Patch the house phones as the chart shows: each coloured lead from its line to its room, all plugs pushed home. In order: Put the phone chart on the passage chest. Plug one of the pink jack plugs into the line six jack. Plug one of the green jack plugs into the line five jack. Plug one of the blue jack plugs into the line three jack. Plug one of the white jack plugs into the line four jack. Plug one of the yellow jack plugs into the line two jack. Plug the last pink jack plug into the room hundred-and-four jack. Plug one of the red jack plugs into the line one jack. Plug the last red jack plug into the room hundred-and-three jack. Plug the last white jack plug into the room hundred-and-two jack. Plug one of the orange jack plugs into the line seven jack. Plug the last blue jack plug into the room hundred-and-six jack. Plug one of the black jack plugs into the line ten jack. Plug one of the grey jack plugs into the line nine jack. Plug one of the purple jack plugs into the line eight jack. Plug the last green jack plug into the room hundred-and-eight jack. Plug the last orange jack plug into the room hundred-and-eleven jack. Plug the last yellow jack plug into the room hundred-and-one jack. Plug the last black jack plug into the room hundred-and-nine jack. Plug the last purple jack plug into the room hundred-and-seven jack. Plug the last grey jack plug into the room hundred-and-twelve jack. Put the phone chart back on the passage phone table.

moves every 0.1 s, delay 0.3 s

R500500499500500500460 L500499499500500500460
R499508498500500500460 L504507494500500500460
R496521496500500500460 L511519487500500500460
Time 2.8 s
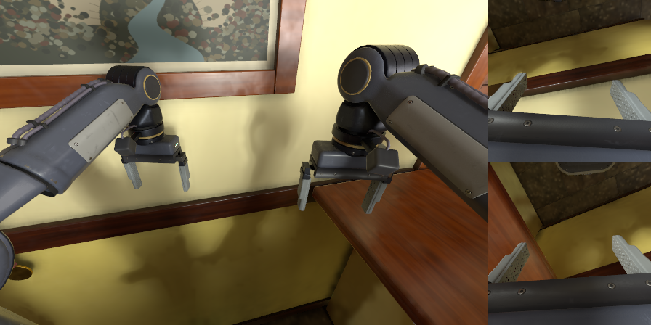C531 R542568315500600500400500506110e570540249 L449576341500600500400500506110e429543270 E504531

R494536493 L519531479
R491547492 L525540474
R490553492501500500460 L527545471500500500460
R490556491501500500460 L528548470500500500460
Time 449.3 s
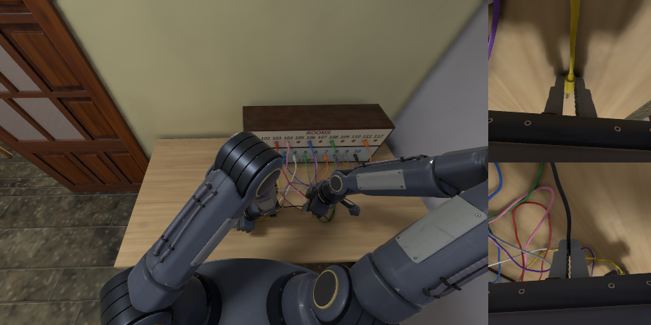C552 R554667324477597512453500412003e589545279 L487689318449586502498500400012e501565295 E500552

L508465523500519501500
L513470536500529501500
L517475543500535500500
L518476546500537500500
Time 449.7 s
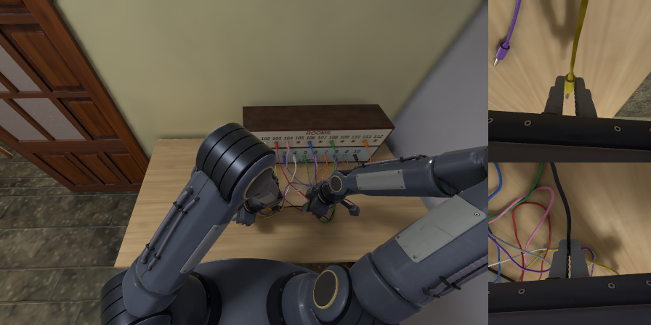C552 R554667324477597512453500412003e589545280 L488676321451587506489500401012e496556290 E500552

L519477546501538500500
L520477545501538500500
L520478544500538500500
L520478544500538499500
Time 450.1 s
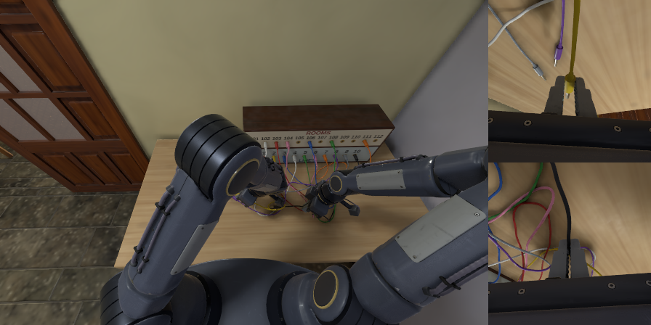C552 R554667324477597512453500412003e589545280 L495665339459587528442499418012e490551288 E500552

L520477543500538499500e467496517
L520478541501536499500e466499520
L515486537501528500500
L510495534501520500500
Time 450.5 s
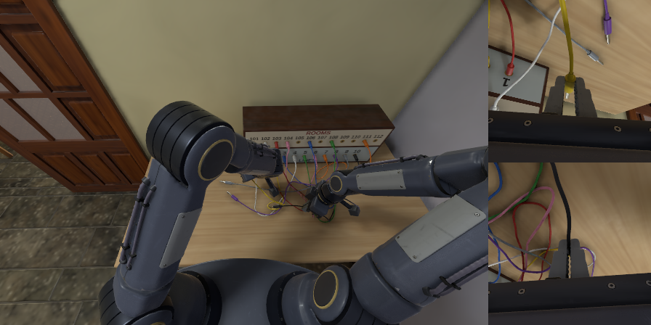C552 R554667324477597512453500412003e589545280 L504656358480587545408500460012e482548291 E500552

L505503530500511500500
L501507523
L499505513
hold
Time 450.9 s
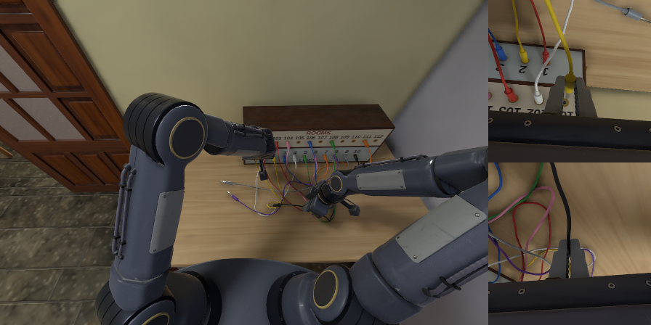C552 R554667324477597512453500412003e590545279 L510652375498587550400500496012e470551302 E500552

hold
hold
L498499502
L497499505
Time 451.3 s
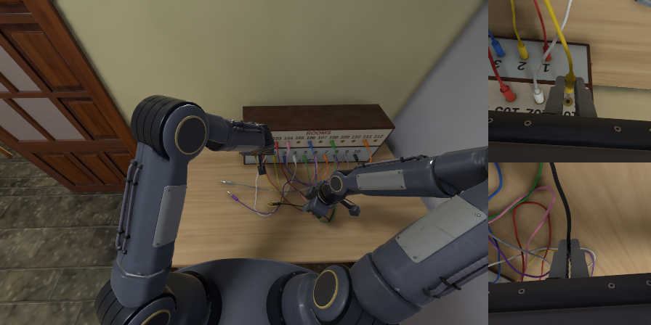C552 R554667323477597512453500412003e590545279 L510654378498587550400500497012e470553304 E500552

L498499507
L499499506
L499499505
L499499504
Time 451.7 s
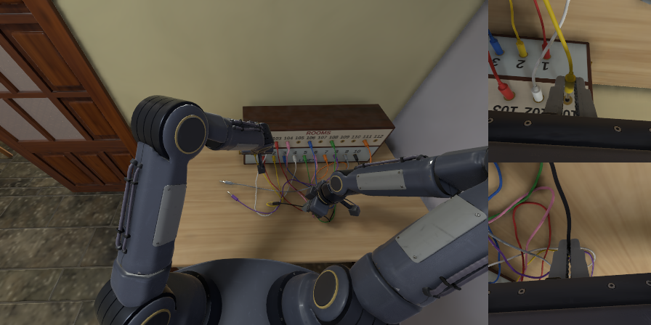C552 R554667324477597512453500412003e590545279 L510654380498587550400500496012e470554305 E500552

L499500504
L499499504
hold
L499499501
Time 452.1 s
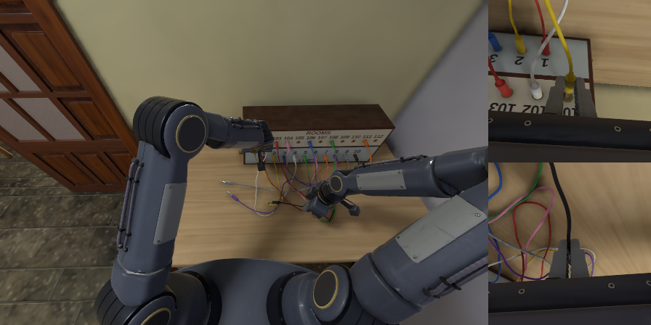C552 R554667324477597512453500412003e590545279 L510654382498587550400500496012e470555307 E500552

hold
hold
hold
L499499503
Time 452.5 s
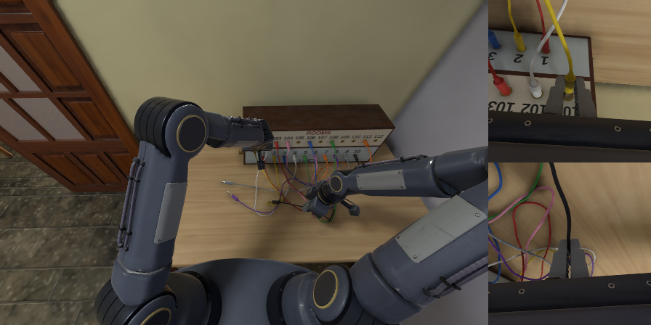C552 R554667324477597512453500412003e590545279 L510654383498587550400500496012e469555307 E500552

L498499507
L498499510
L499499512
L499499512
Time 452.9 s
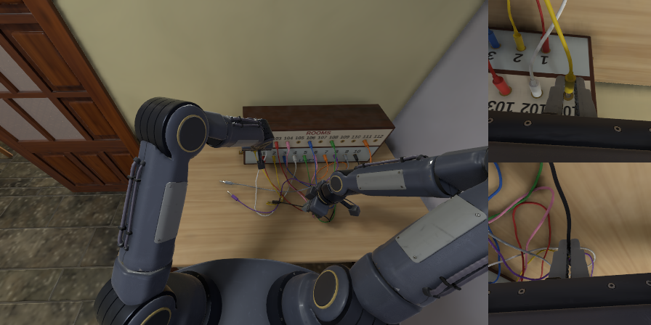C552 R554667324477597512453500412003e590545280 L510654385498587550400500496012e469556308 E500552

L499499513
L498499515502501499500
L498498513
L499498510
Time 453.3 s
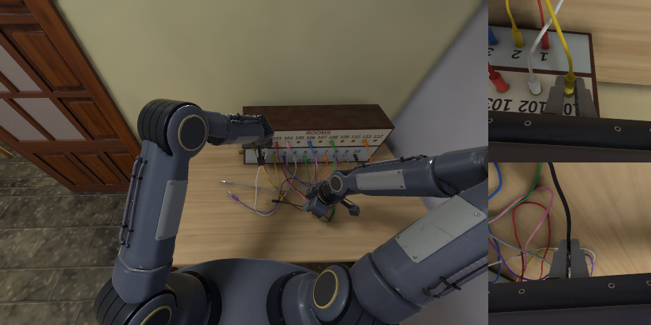C552 R554667324477597512453500412003e590545280 L510654388498587549400499496012e469558310 E500552

L499498512
hold
hold
hold
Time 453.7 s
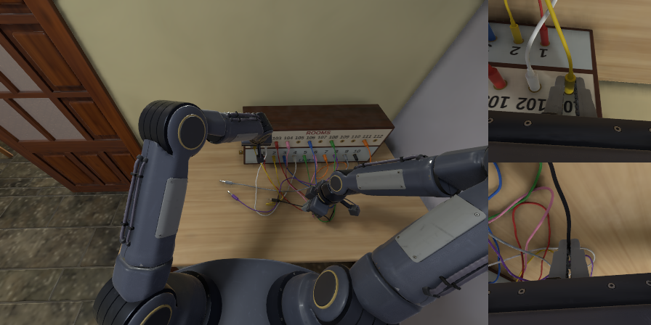C552 R554667324477597512453500412003e590545281 L509654390498588548400500497012e468559312 E500552

L499498507
L499499503
L499499501
L499499499503500500516
hold
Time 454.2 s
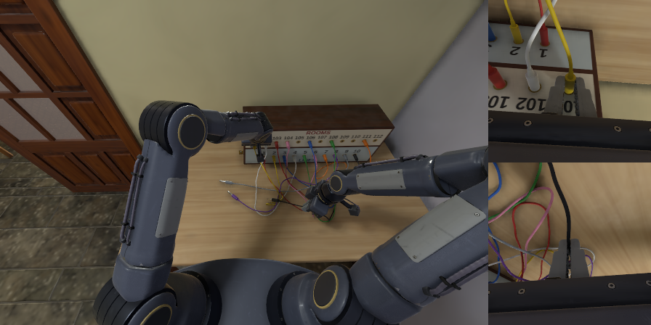C552 R554667324477597512453500412003e590545280 L509654390498588547400500497012e468560312 E500552

hold
hold
hold
hold
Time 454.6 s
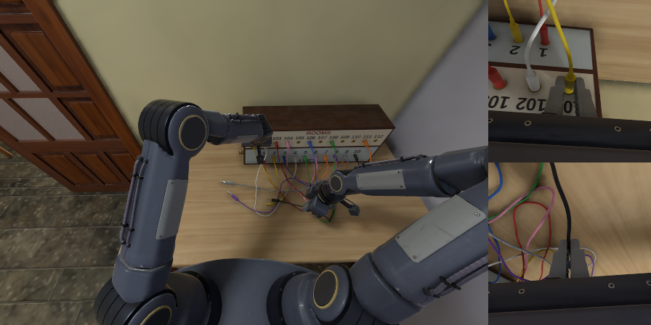C552 R554667324477597512453500412003e590545279 L509654389498587550400500497015e469558310 E500552

hold
hold
R503489495 L498489490
R508480490 L495480480499500500500
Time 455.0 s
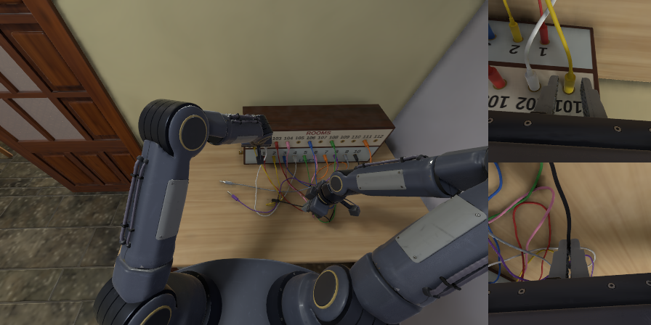C552 R554667324477597512453500412003e590545279 L509654389498586550400500497028e469558310 E500552

R513482486 L487473471498500500500
R516494485 L476474466497501500500
R515510488 L462476462496501500500
R513523491 L452477459495501500500
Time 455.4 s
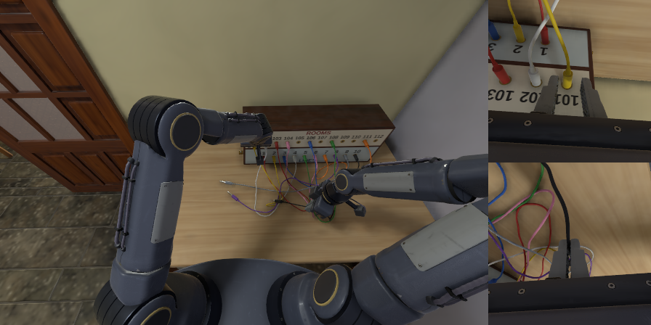C552 R557662321477597513453500412003e589543274 L508649384498587550400500497028e467554307 E500552

R511529493 L446478457494500500500
R510529494 L445478456493500500500
R508527495 L446478456493501500500
R506527496 L445477455493501500500
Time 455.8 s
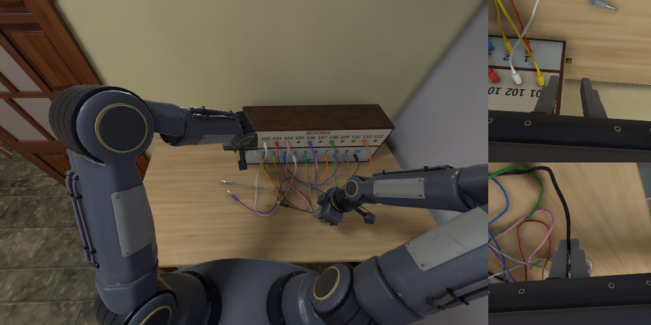C552 R563670317477596512453500412003e594545274 L490638366499590544400500498028e448540291 E500552

R505526497 L445477456493501500500
R505526498 L446477456493501500500
R504525498 L446477455493501500500
R503522498 L446477455493501501500
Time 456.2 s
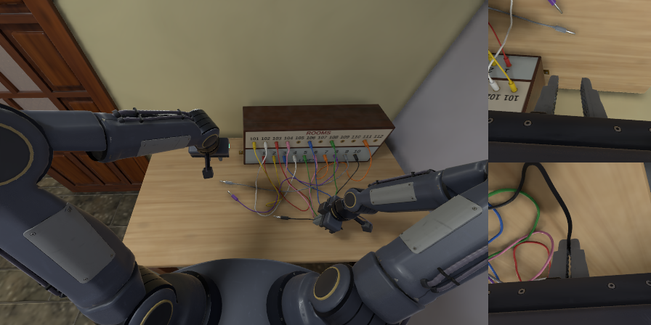C552 R567681315477596512453500412003e598552283 L468628349500593536400500500028e430534272 E500552

R502513499 L445477455493500501500
R501504499 L447478457494500500500
L447477456494501500500
L446477456493501500500
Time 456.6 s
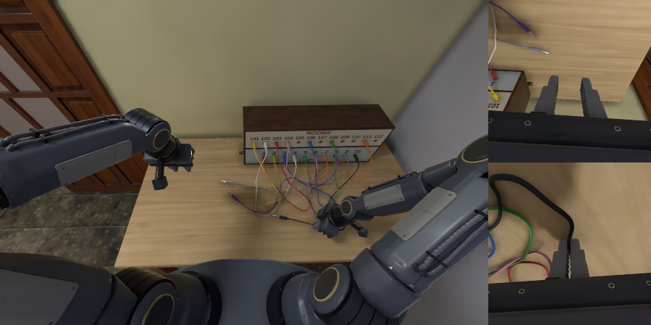C552 R568690315477597512453500412003e599558290 L449620333501596529400500501028e421534253 E500552

L445476455493501501500
L447477457493501501500
L448477457494501501500
L450478459494501501500
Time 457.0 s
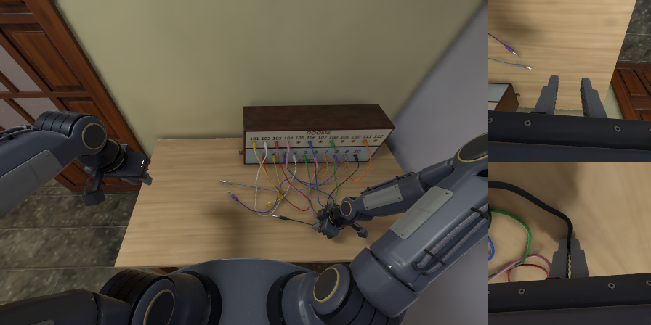C552 R568690315477597512453500412003e599559292 L428611315501598521400501502028e417538229 E500552

L460483467495500501500
L470487475495500500500
L484493486
L494497495
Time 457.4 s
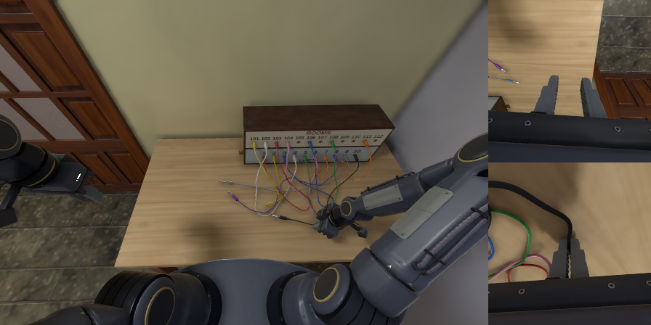C552 R568690315477597512453500412003e600559292 L408602299501599514400500504028e419543214 E500552

hold
hold
hold
hold
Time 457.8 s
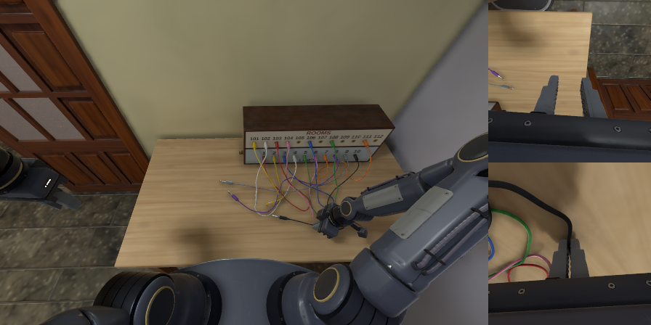C552 R568690315477597512453500412003e599559292 L402600294501599510400501504028e420544212 E500552

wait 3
R500500500500500500525
hold
hold
R500499499
hold
hold
R499492500
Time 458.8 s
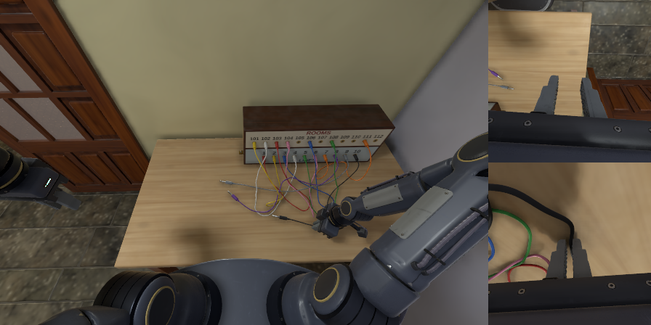C552 R568690315477597512453500412022e599559292 L402600294501599510400501504028e420544212 E500552

R499480500
R493469502501498502500 L500500499
R482463506503494506500
R468464511505490510500
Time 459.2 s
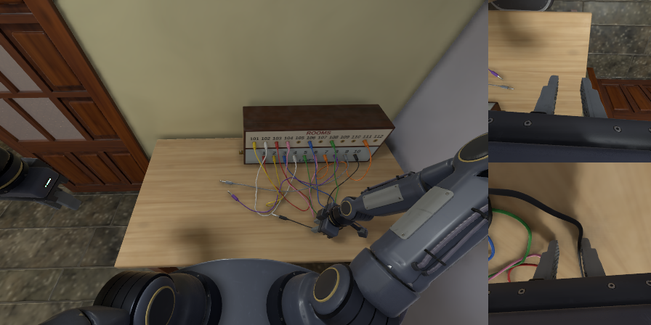C552 R568689315477597512453500412028e599558291 L402600294501599510400501504028e420544212 E500552

R456468515506487514500
R454474515505486514500
R463480512504489512500
R477488508503493508500
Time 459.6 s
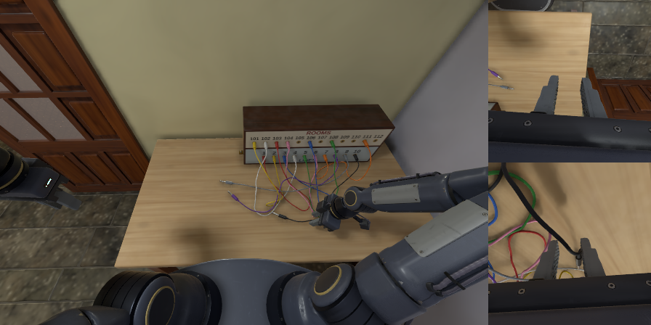C552 R561675318469594514459500409028e601553278 L402600294501599510400501504028e420544212 E500552

R489495503
hold
R500499499500500501500
hold
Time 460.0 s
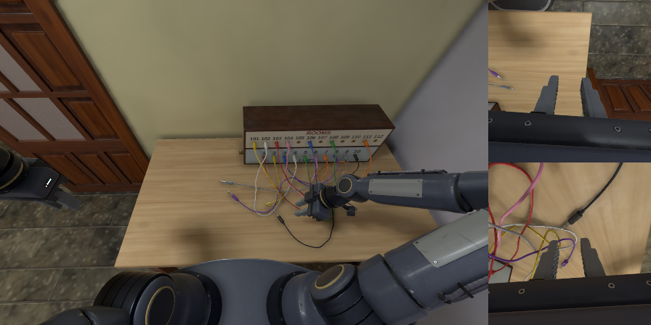C552 R546667323452587513475500403028e607557277 L402600294501599510400501504028e420544212 E500552

hold
R500500500
hold
hold
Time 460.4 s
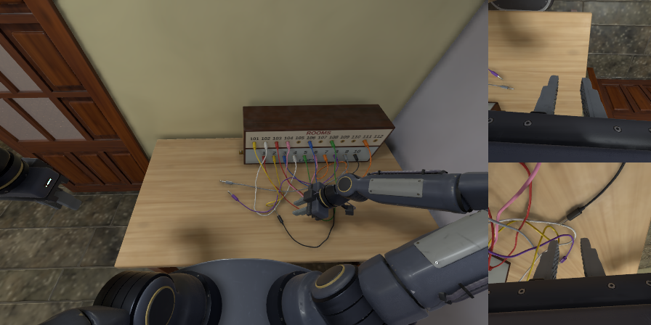C552 R545667323451586513475500403028e607557276 L402600294501599510400501504028e420544212 E500552

R500491503
R499482507
R499472512
R499468513
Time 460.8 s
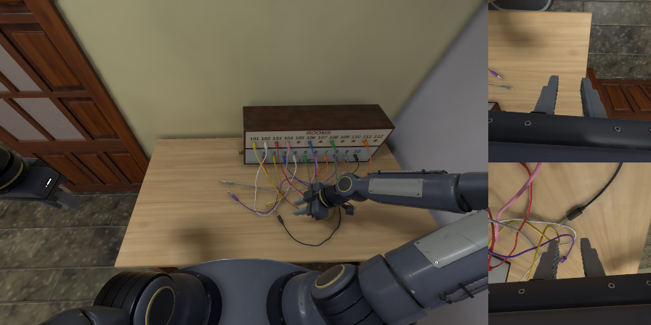C552 R545667323451586513475500403028e607557276 L402600294501599510400501504028e420544212 E500552

R500472512
R500479509
R500489504
R500495501
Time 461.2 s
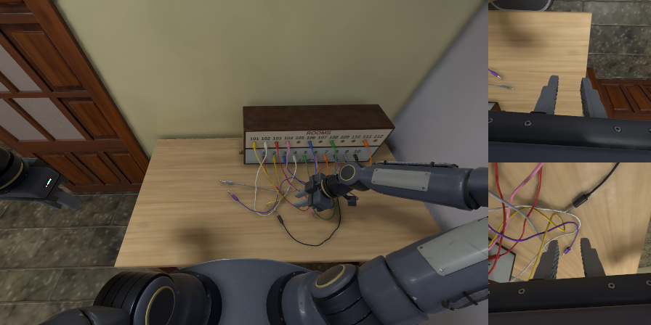C552 R545657328452587513475500403028e604553272 L402600294501599510400501504028e420544212 E500552

hold
hold
hold
B497493500
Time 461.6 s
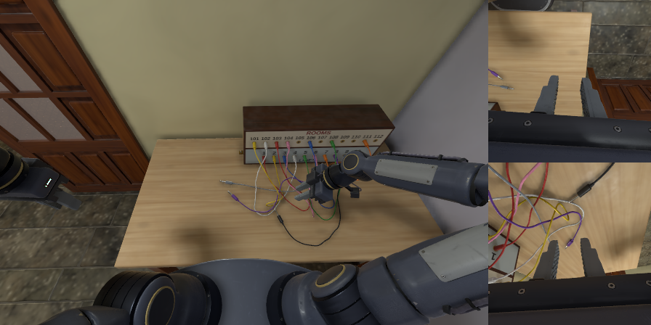C552 R545651330451586513475500403028e603550270 L402600294501599510400501504028e420544212 E500552

B491481500
B484467500
B478455499
B475448499
B473444500
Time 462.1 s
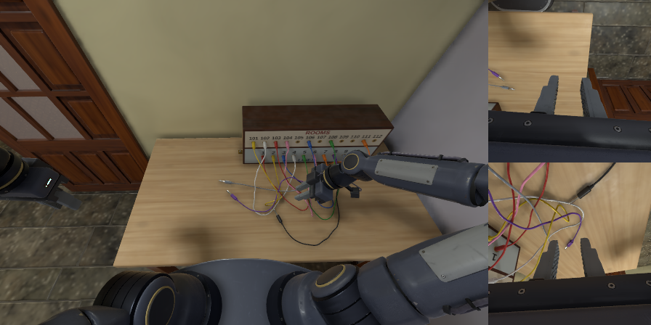C552 R546651330452587512475500403028e604550269 L403600294501599510400501504028e421543211 E500552

B474447500
B476451500
B482461499
L497501501500500500500 B487471500
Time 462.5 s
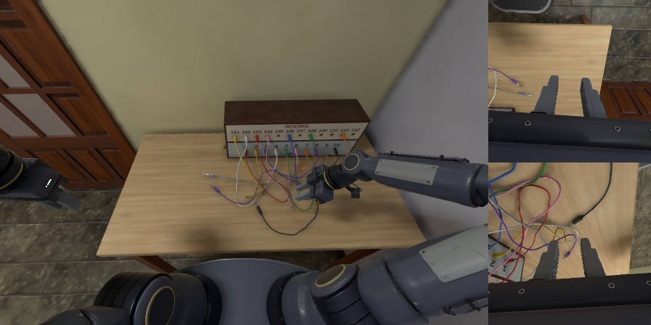C552 R545651330451586513475500403028e602550270 L402600294501599510400500504028e419544212 E500552

B493486500
hold
hold
hold
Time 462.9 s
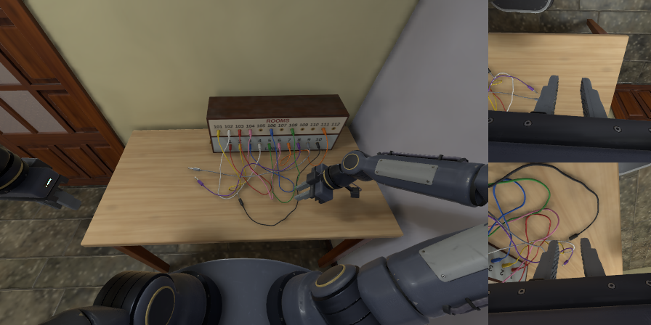C552 R545651330451586513475500403028e602550271 L402600294500599510400500504028e419544212 E500552

hold
hold
hold
hold
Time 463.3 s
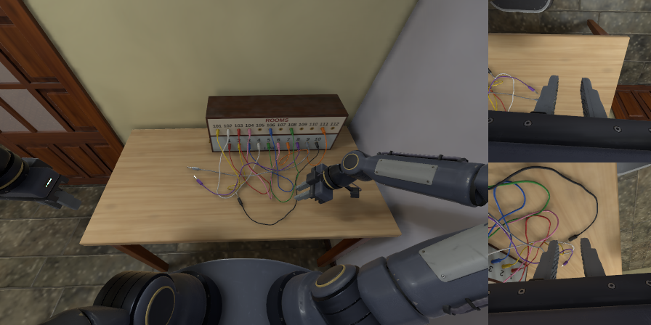C552 R545651330451586513475500403028e603550270 L402600294501599510400500504028e420544212 E500552

R488503501500506500500
R476507503500513500500
R469509504500515500500
R471508504500515500500
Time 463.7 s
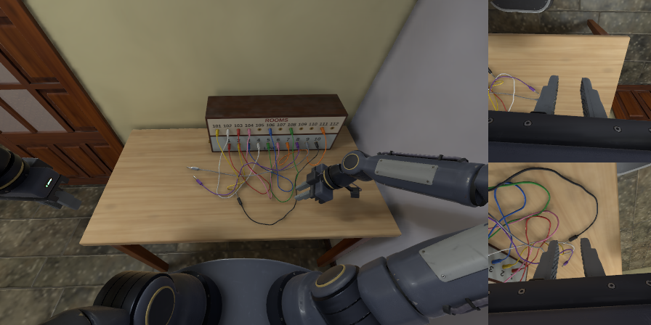C552 R545651330451586513474500403028e602550271 L402600294501599510400500504028e420544212 E500552

R472508504500515500500
R472508503500515500500
R473508503500514500500
R474507503500513500500
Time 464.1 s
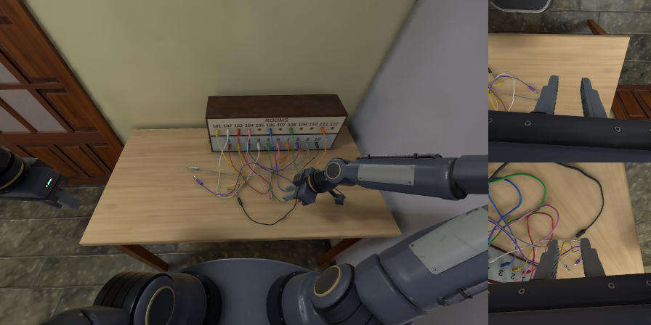C552 R535655332455587521457500410028e597548277 L402600294501599510400500504028e420544212 E500552

R475507502500513500500
R476506502500513500500
R477507503500513500500
R475508503500514500500
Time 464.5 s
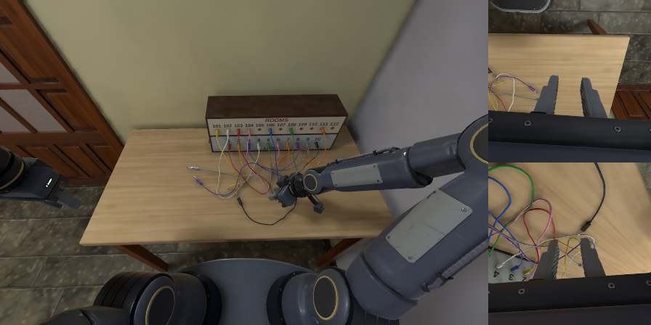C552 R524658333460587530440499420028e581543286 L402600294501599510400500504028e420544212 E500552

R468510504501517499500e429498506
R462511505501520499500e419502500
R463511505501520499500
R469509503501517500500
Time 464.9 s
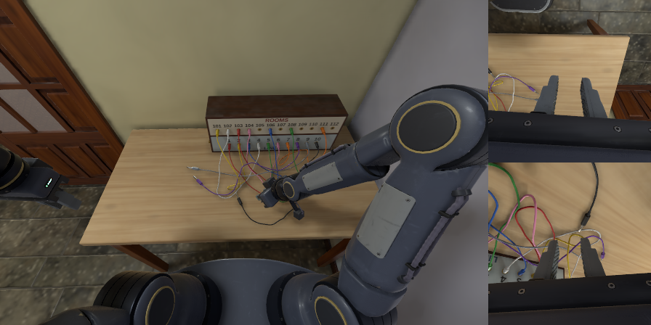C552 R514662335466587537425499434028e558540291 L402600294501599510400500504028e420544212 E500552

R481505501500510500500
R492502500500504500500
hold
hold
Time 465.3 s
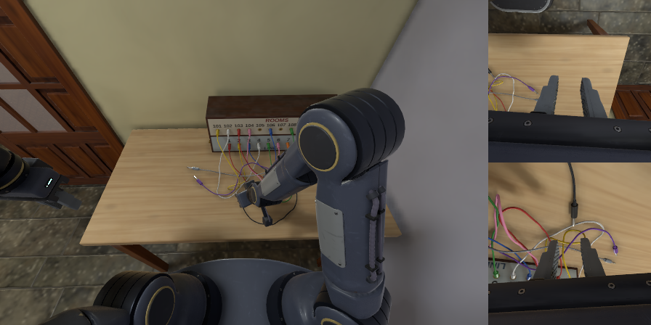C552 R500666337478587545410500456028e528542289 L403600294501599510400500504028e421544212 E500552

R501499499500500501500
hold
R500502500
R498513503
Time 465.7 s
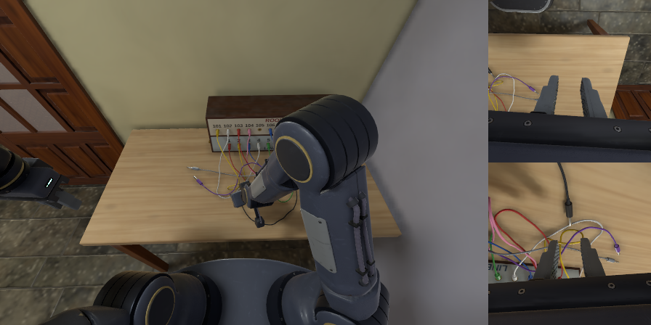C552 R497667337480587546409500459028e523543288 L402600294501599510400500504028e420544212 E500552

R497524507500501500500
R495534511
R495537511500501500500
R496534508500501500500
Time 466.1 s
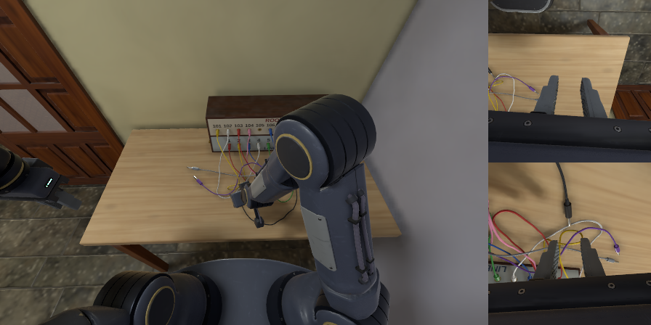C552 R497669338479586546409500459028e523544290 L402600294501599510400500504028e420544212 E500552

R498526504
R500522501
R501518499
R501510499
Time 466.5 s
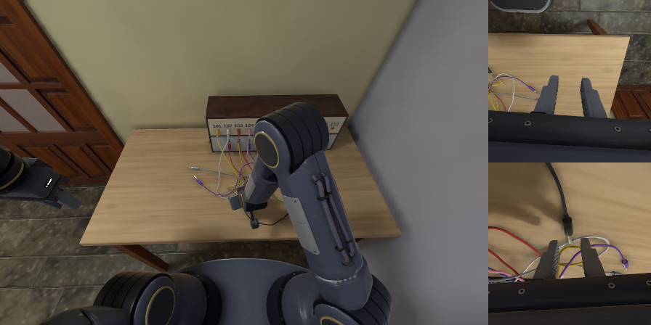C552 R494685342481587546408500461028e516558304 L403600294501599510400500504028e420544212 E500552

hold
R501499499
R501499499500500500497
hold
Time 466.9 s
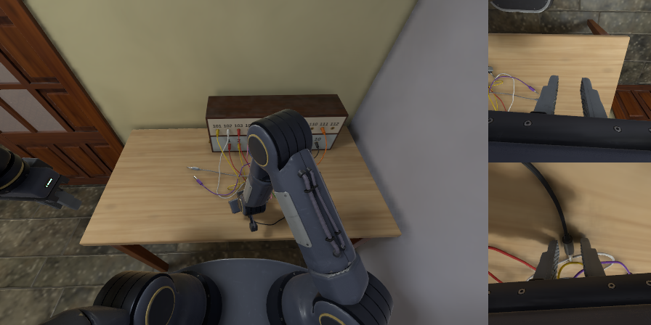C552 R495691342481587546408500461028e515563308 L402600294501599510400500504028e420544212 E500552

hold
hold
R501499499500500500497
hold
R501500499500500500497
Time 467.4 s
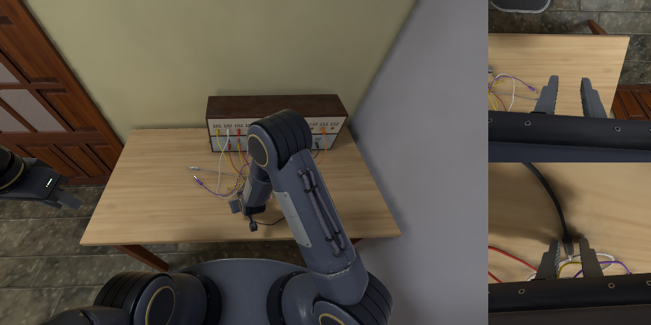C552 R494691342481587546408500461025e515563308 L402600294501599510400500504028e420544212 E500552

hold
R501500499500500501497
R501499499
R501499499500500500497
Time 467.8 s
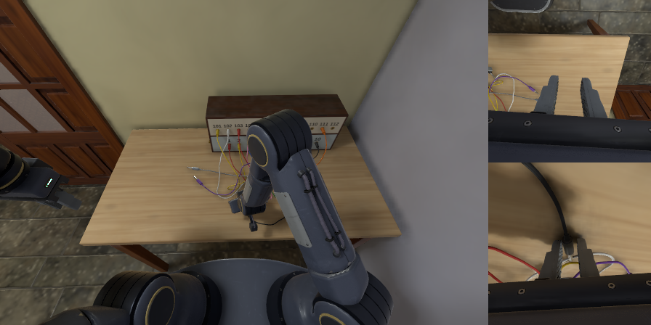C552 R494691342481587546408500461019e515563308 L402600294501599510400500504028e420544212 E500552

hold
R501499500500500500497
hold
hold
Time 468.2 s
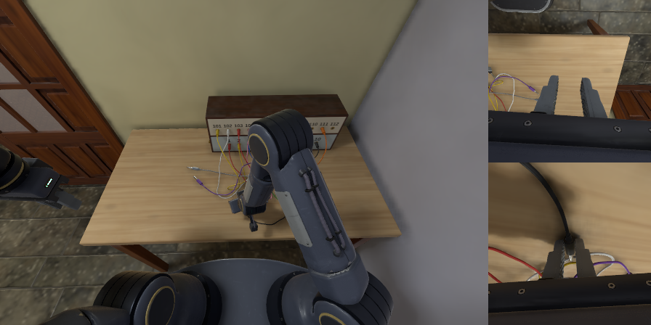C552 R494691342481587546408500461014e515563308 L402600294501599510400500504028e420544212 E500552

hold
R501500499500500500493
R501500499500500500493
R501499499501500500494
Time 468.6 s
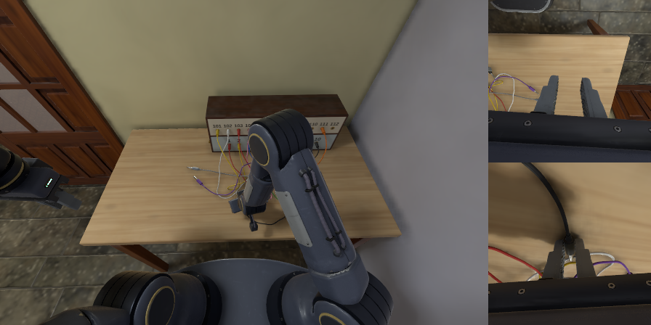C552 R495691343480587546408500461014e515563308 L402600294501599510400500504028e420544212 E500552

hold
R501499499500500500500
hold
hold
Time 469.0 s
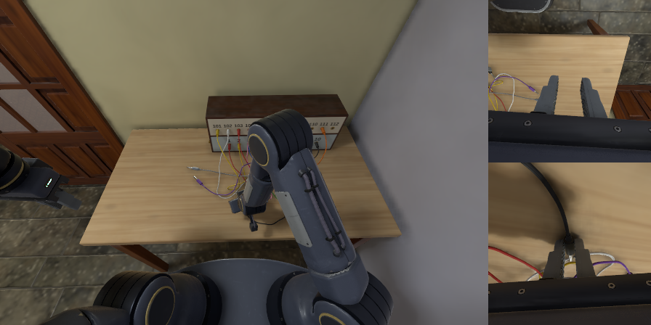C552 R495691342480586546408500461013e515563308 L402600294501599510400500504028e420544212 E500552

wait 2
R505498487
R510497475
R514493468
R514488469
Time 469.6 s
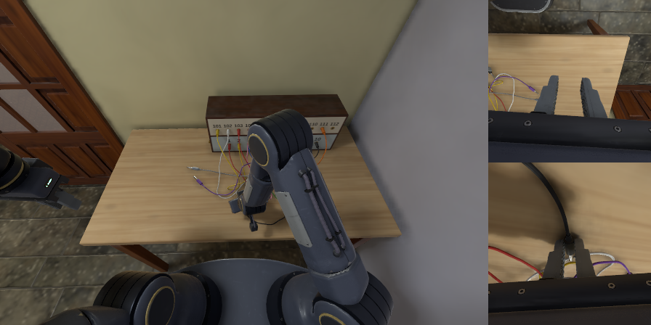C552 R495691342481587546408500461013e515563308 L402600294501599510400500504028e420544212 E500552

R510474478
R507461491
R512455505500502500500
R521457515500503500500
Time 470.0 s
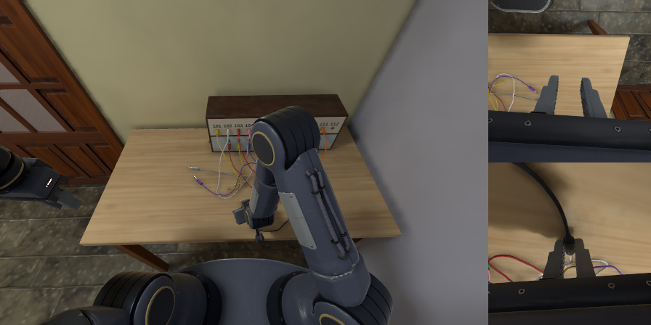C552 R500687330480587546408500461013e516559306 L402600294501599510400500504028e420543212 E500552

R531460527500505500500
R538462536500506500500
R543465541500507500500
R544467541500507500500
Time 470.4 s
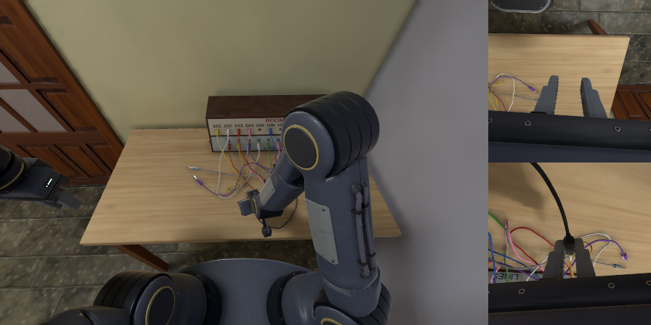C552 R505669333481587546407500463013e526544293 L402600294501599510400500504028e420544212 E500552

R544471542500507499500
R545474544501508499500
R547480545501508500500
R548486546501508500500
